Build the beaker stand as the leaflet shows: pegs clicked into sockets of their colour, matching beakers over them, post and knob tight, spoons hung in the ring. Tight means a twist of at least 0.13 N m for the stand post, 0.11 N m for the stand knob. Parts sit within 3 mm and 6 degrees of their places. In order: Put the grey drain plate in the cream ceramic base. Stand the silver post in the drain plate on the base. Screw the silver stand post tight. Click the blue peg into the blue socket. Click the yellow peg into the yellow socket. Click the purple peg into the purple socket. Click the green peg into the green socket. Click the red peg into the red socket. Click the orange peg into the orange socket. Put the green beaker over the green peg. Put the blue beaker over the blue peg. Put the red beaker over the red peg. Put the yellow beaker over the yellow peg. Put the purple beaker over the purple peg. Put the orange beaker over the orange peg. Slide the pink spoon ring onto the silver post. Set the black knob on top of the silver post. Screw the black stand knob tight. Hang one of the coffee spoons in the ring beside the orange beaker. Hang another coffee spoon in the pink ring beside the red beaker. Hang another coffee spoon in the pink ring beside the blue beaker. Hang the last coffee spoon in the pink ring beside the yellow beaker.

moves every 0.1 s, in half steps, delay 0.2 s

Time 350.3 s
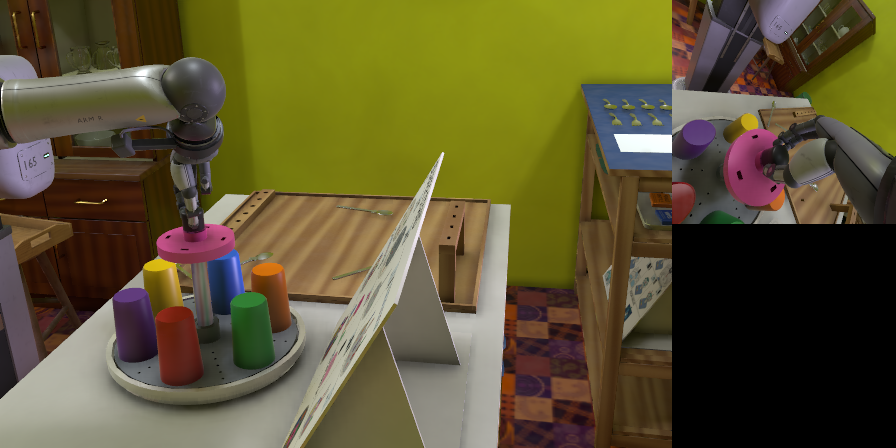C522 R448584475500600499477501597023t513521605i520556606m506557606r491534555e384545454

R498498502500628498500t501509498r500500498e395512457
R500496502500632498500r500500498
R500496502502632498500i499494499r500500498
R500496502502632496500
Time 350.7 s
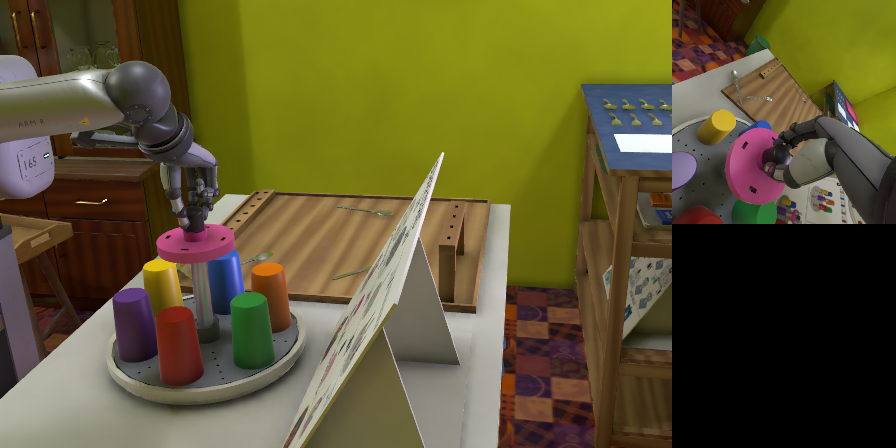C522 R447584475499600498543502590021t513523604i520556605m505557605r491534553e370545446

R500496502502632496500t500508498r500500498
R500498500500632496500
R500498500500632496500e498482504
R500496500500632496500r500501498
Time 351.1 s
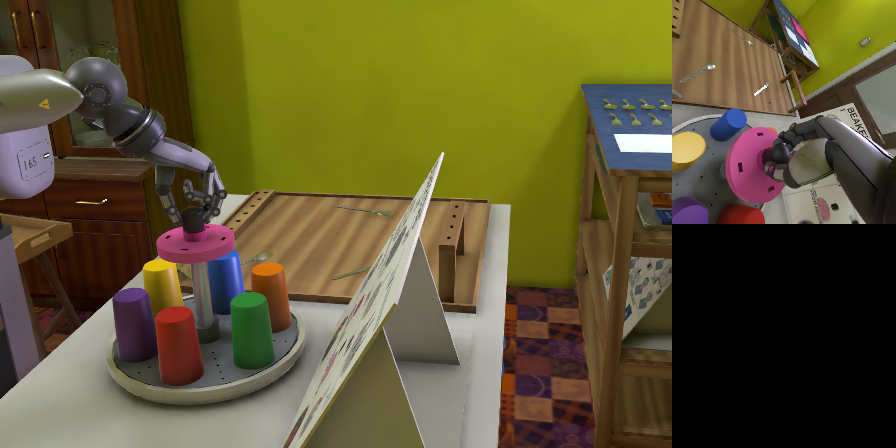C522 R447584476498600499594502535021t513523604i521556606m505557605r491534551e357546443

R500496500498632496500
R500496498498632498500
R500496498498632498500r500501498e583442543
R500496498498632498500
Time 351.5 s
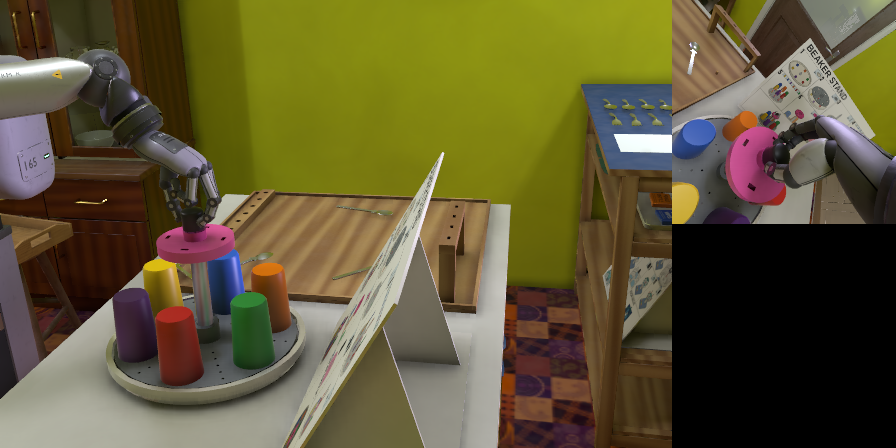C522 R447584476499600501592502462021t513523604i521556606m505557605r491535548e359541445

R498496498496632498500
R498496500496632498500
R498496500496626498500e581448580
R496496500496590498500
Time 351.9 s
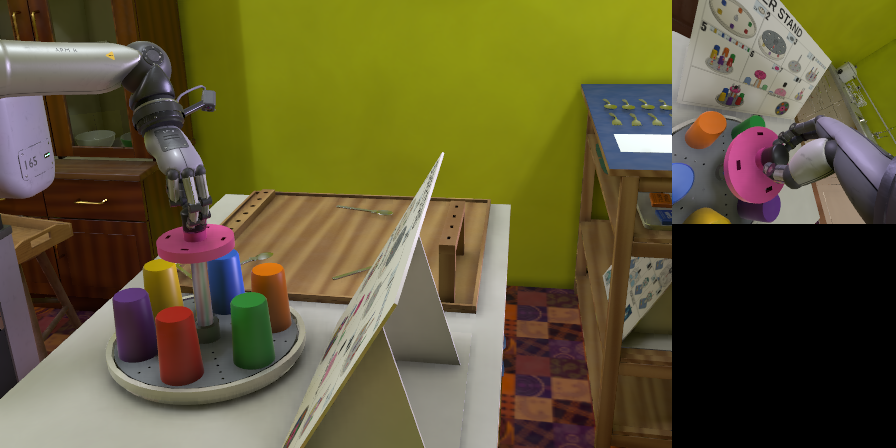C522 R448584476499600501541501409021t513522604i521555606m505556605r491536547e374532453

R496496500498550500500
R496496500
R496496500500506500500
hold
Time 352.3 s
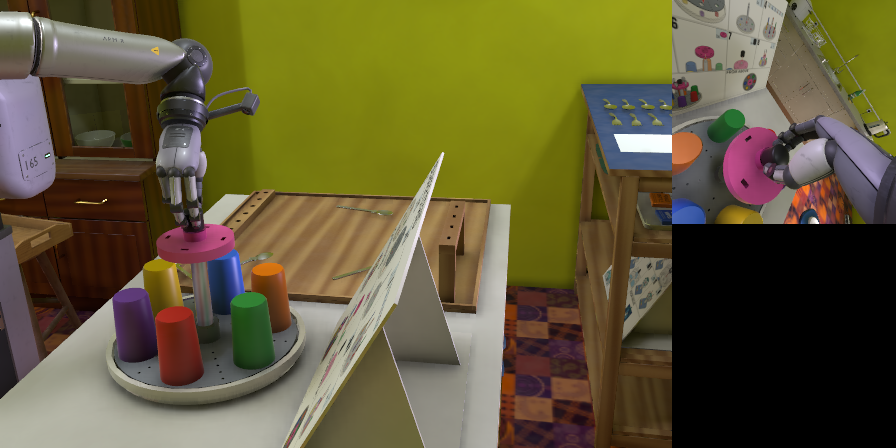C522 R448584475500600500493500400021t513521604i521555605m505556605r491536547e384526463

hold
Rt499510498m501497499
R496496500500498500500t499505499i499498499m500498499
R496496500500496500500t501500500i500500501m499500500
R496496500500490500500t500499500i500502500m499501500
R496496502500482500500t500498500i500503500m500503500
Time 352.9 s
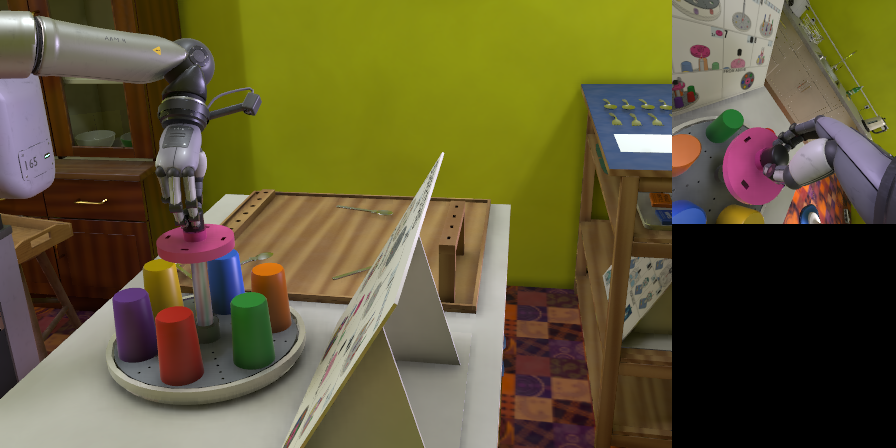C522 R448584475500600500492500400022t513521604i520555605m505556605r491536547e385525463

R498498502500458500500t499497500i500504499m500505500
R498498502500422500500t499495500i500507500m500506500r500499502
R498498502500394500500m500504500r500499504
R498498502500378500500t500499500m501502500r500500505
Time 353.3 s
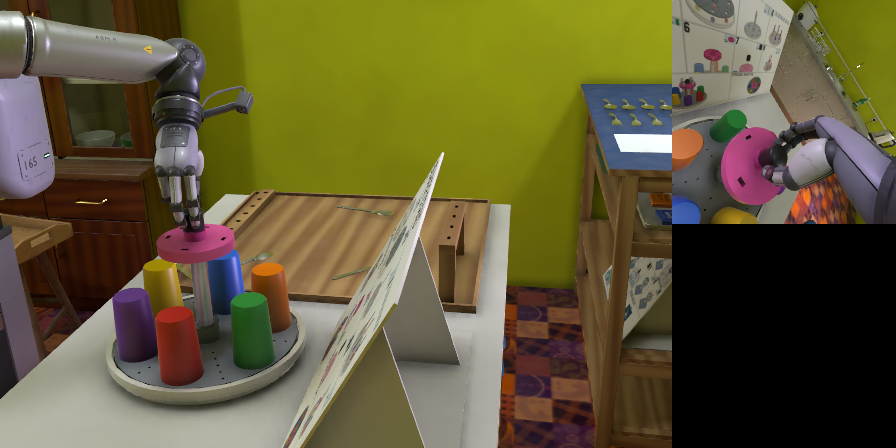C522 R448584475500600500507500400029t513518605i521558605m504560605r491536547e383525462

R498498502500372500500i499501500m501501500r500499505e408550433
R498498504500370500500r500499504
R498498502500370500500r500499504
R498498502498370500500
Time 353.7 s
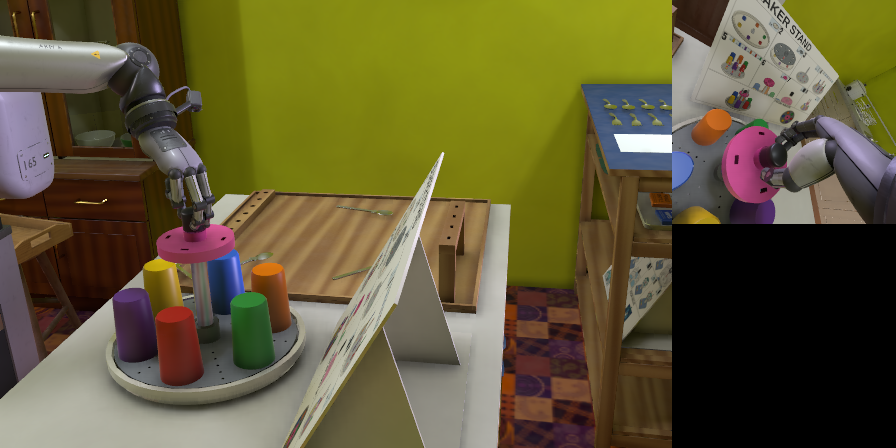C522 R447584475500600500569501428035t513515605i520563606m505563605r491535552e369529453

R500498502498370498500
R500498502500370498500e470552479
R502498500500370498500
R502498500500370498500
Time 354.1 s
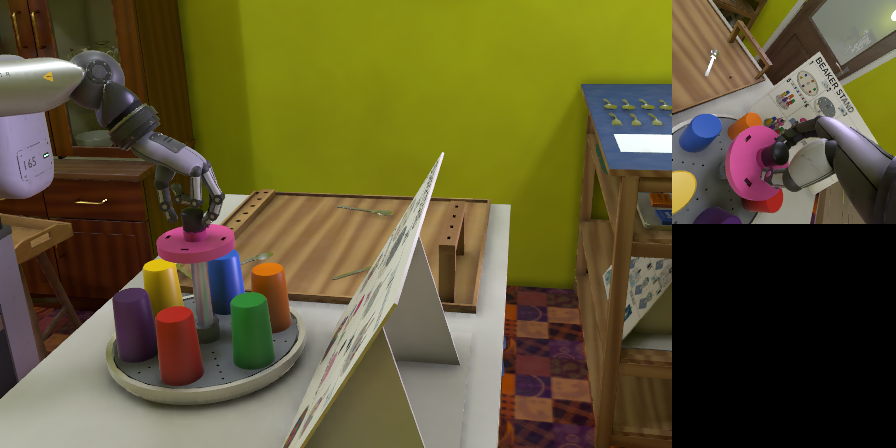C522 R447584475499600500600501495035t513516605i520563606m505563605r491534555e357539445

R502498502500370498500
R502498504502368498500
R500496504502368498500
R500496504502368498500e592498528
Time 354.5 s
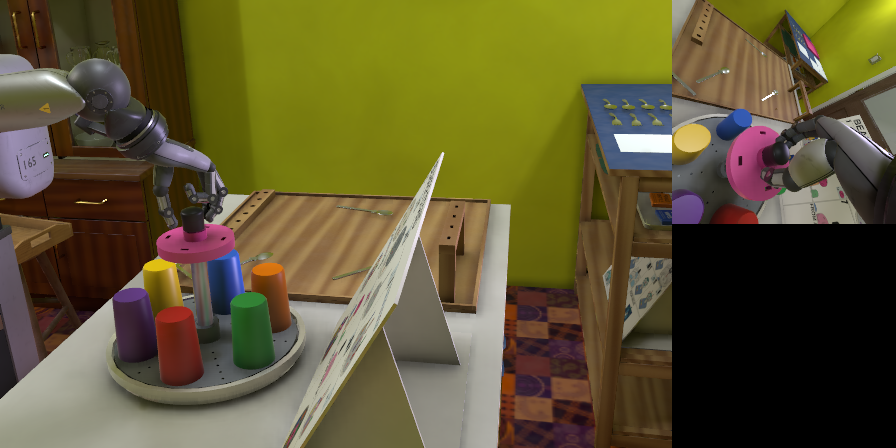C522 R447584475499600499577502563035t513516605i520563606m505563605r491534555e358544444

R501496506502368500500
R501498506502368500500
R501498506502392500500
R500498504502432500500
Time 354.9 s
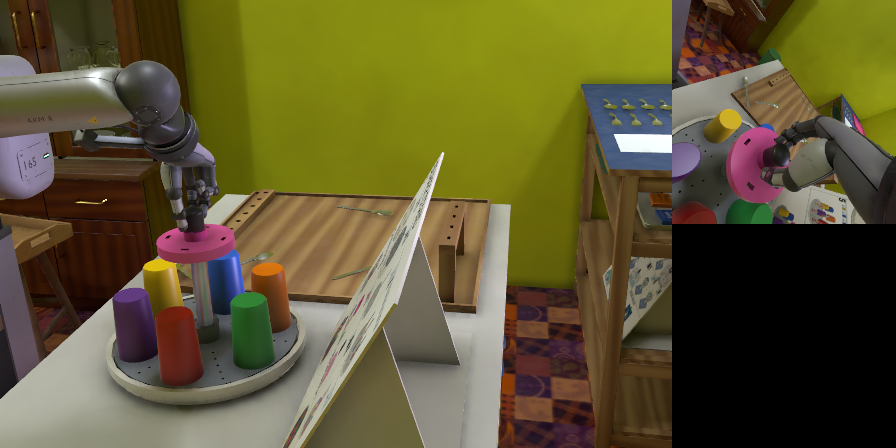C522 R447584475499600499512501599035t513516605i520563606m505563605r491534555e372543448

hold
hold
hold
hold
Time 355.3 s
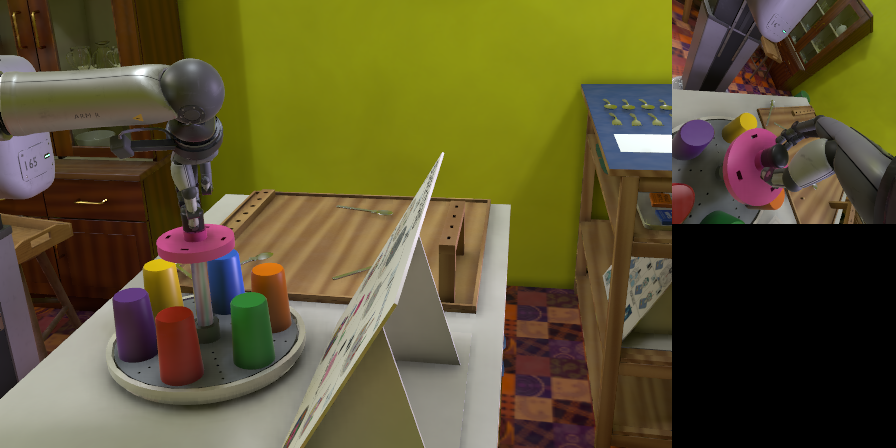C522 R448584475500600500474500596035t513516605i520563606m505563605r491534555e384542454

Rt500504500i500495500m500496500
R498498502500502500500t500505500i500494500m500495500
R498498502500504500500t500505500i500494500m500495500
R498498502500510500500t500505500i500494500m500495500
R498498502500516500500t500504500i500494500m500495500
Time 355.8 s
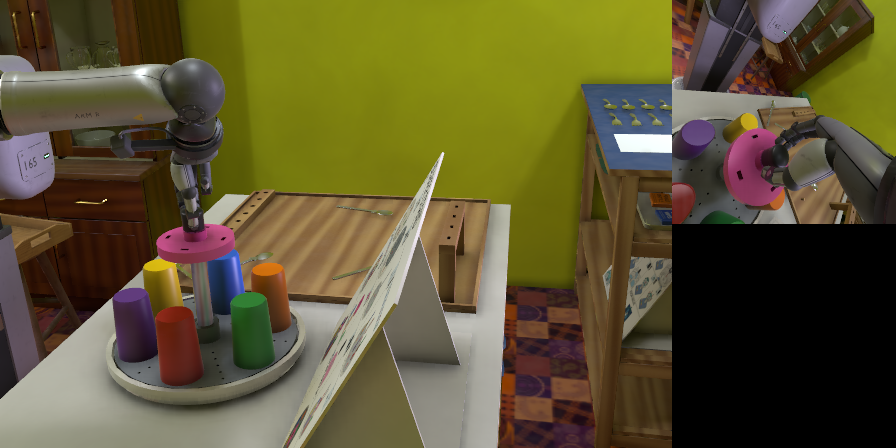C522 R448584475500600500473500596029t513518605i520560606m505560605r491534555e384542454

R498498502500530500500t500501500i500498500m500499500
R498498502498548498500t500505499i500497499m500498499r500500499
R498500500498578498500t501510497i499496498m500496498r500500497e434510463
R498500500500604500500t502511497i499495498
